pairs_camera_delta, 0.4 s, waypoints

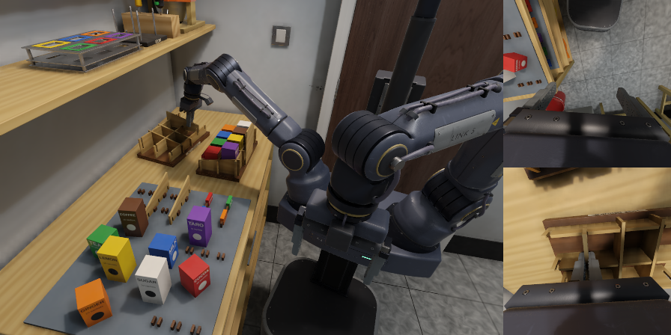R -281 -200 1261, -21 77 61, -36 51 -78, 5. L 133 156 467, -4 82 57, 89 28 -34, 110. Base. Camera 655, 5 -82 -57

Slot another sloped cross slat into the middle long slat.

R: position x=+0 y=+8 z=+6 rotation rx=+0.0 ry=+0.0 rz=+0.0 grip=-5 | base forward=+0 left=+0 turn_left=+0.0
